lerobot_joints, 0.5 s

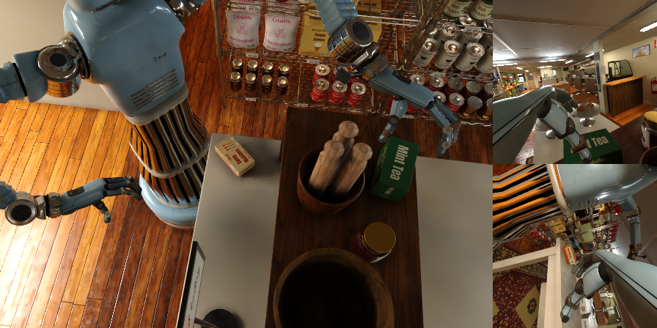R joints 76 114 -122 123 3 40 7, 298 -291 117, 56 13 -82, -8 99 10, 86, tips 16 38 127, 25 140 127, 7 141 127, -11 141 122, -28 144 107. L joints -48 144 46 84 63 -26 111, 690 283 434, 45 -36 -82, -83 -50 -24, 98, tips 16 -32 128, 25 -145 127, 6 -146 127, -11 -146 122, -28 -149 106. Torso joints 471. Camera 774 -219 1157, -32 25 -91, 61 79 0
{"right_j1.pos": 75.8, "right_j2.pos": 114.3, "right_j3.pos": -121.9, "right_j4.pos": 123.1, "right_j5.pos": 2.8, "right_j6.pos": 40.3, "right_j7.pos": 7.2, "right_grip.pos": 80, "right_thumb_x.pos": 16.1, "right_thumb_y.pos": 37.9, "right_thumb_z.pos": 127.0, "right_index_x.pos": 24.8, "right_index_y.pos": 140.5, "right_index_z.pos": 126.9, "right_middle_x.pos": 6.6, "right_middle_y.pos": 140.5, "right_middle_z.pos": 127.1, "right_ring_x.pos": -11.4, "right_ring_y.pos": 141.1, "right_ring_z.pos": 122.3, "right_little_x.pos": -27.7, "right_little_y.pos": 144.0, "right_little_z.pos": 106.5, "left_j1.pos": -48.5, "left_j2.pos": 144.0, "left_j3.pos": 46.0, "left_j4.pos": 84.0, "left_j5.pos": 62.6, "left_j6.pos": -25.8, "left_j7.pos": 111.1, "left_grip.pos": 91, "left_thumb_x.pos": 16.1, "left_thumb_y.pos": -31.6, "left_thumb_z.pos": 128.3, "left_index_x.pos": 24.8, "left_index_y.pos": -145.5, "left_index_z.pos": 127.5, "left_middle_x.pos": 6.5, "left_middle_y.pos": -146.3, "left_middle_z.pos": 127.1, "left_ring_x.pos": -11.3, "left_ring_y.pos": -146.5, "left_ring_z.pos": 122.3, "left_little_x.pos": -27.6, "left_little_y.pos": -149.0, "left_little_z.pos": 106.0, "t1.pos": 470.9}

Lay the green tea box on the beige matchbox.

{"right_j1.pos": 75.8, "right_j2.pos": 114.5, "right_j3.pos": -121.8, "right_j4.pos": 123.2, "right_j5.pos": 2.5, "right_j6.pos": 40.3, "right_j7.pos": 7.4, "right_grip.pos": 80, "right_thumb_x.pos": 16.1, "right_thumb_y.pos": 37.4, "right_thumb_z.pos": 126.8, "right_index_x.pos": 24.7, "right_index_y.pos": 140.5, "right_index_z.pos": 126.9, "right_middle_x.pos": 6.6, "right_middle_y.pos": 140.5, "right_middle_z.pos": 127.0, "right_ring_x.pos": -11.4, "right_ring_y.pos": 141.5, "right_ring_z.pos": 122.1, "right_little_x.pos": -27.8, "right_little_y.pos": 143.9, "right_little_z.pos": 106.6, "left_j1.pos": -63.1, "left_j2.pos": 143.7, "left_j3.pos": 60.3, "left_j4.pos": 85.7, "left_j5.pos": 46.9, "left_j6.pos": -30.8, "left_j7.pos": 120.3, "left_grip.pos": 85, "left_thumb_x.pos": 16.2, "left_thumb_y.pos": -35.7, "left_thumb_z.pos": 126.7, "left_index_x.pos": 24.7, "left_index_y.pos": -142.0, "left_index_z.pos": 127.4, "left_middle_x.pos": 6.5, "left_middle_y.pos": -143.5, "left_middle_z.pos": 127.1, "left_ring_x.pos": -11.3, "left_ring_y.pos": -144.5, "left_ring_z.pos": 122.3, "left_little_x.pos": -27.6, "left_little_y.pos": -147.0, "left_little_z.pos": 106.0, "t1.pos": 470.2}
